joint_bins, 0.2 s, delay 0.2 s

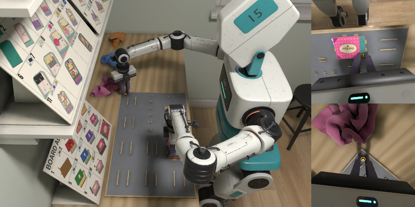R joints 86 31 -93 54 90 -84 -98, 607 -283 822, 0 -1 -100, -85 -53 0, 17. L joints 107 38 -112 125 95 -73 89, 350 132 859, 0 0 -100, -10 100 0, 17. Torso joints 310. Base. Camera 417 828 1863, 1 -70 -71, -100 -2 1

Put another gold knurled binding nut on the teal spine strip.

128 128 128 128 128 128 128 16 125 129 132 128 127 125 37 0 128 128 128 128
